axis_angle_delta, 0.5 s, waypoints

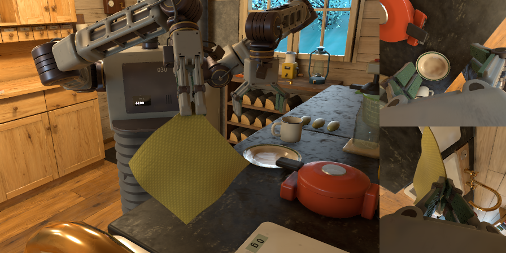R 698 80 1201, 56 2 -83, 83 1 56, 3. L 458 296 1106, 0 0 -100, 0 -100 0, 112. Camera 1309 7 1383, -94 10 -34, 12 99 -3

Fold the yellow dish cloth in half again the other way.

right position: 0.0 0.0 0.0; gripper: 0.0
left position: 0.0 0.0 0.0; rotation: 0.65 -0.76 0.00 0.1
